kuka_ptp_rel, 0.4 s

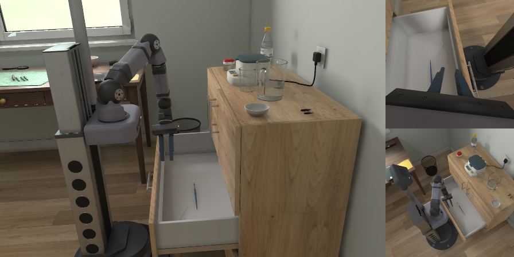R joints -51 52 121 -31 38 10, 259 110 205, -1 -53 -85, -95 27 -15, 34. Torso joints 569. Camera 330 -1276 938, 4 92 -39, 100 -6 -4

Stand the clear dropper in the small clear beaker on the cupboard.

PTP_REL {A1 16.62, A2 8.35, A3 -1.30, A4 -13.88, A5 -4.78, A6 -0.05}
